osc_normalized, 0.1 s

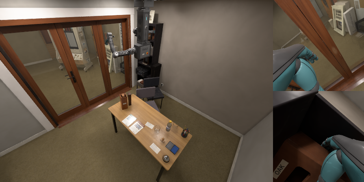R 358 -722 1007, 18 -98 -3, -98 -18 0, 96, tips 15 -22 118, 21 116 118, 4 117 120, -12 117 116. L 375 515 884, 0 0 -100, -100 0 0, 96, tips 15 12 123, 21 -106 124, 4 -106 125, -13 -107 122. Base. Camera -1606 1495 1465, 60 -51 -62, -64 -77 1

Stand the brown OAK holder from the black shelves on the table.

[0.001, -0.004, 0.000, 0.000, 0.000, 0.012, -1.00, 0.000, 0.000, 0.000, 0.000, 0.000, 0.000, 0.000, 0.000, 0.000, 0.000, 0.000, 0.000, 0.000, 0.000, 0.000, 0.000, 0.000, 0.000, -1.00, 0.000, 0.000, 0.000, 0.000, 0.000, 0.000, 0.000, 0.000, 0.000, 0.000, 0.000, 0.000, 0.000, 0.000, 0.000]
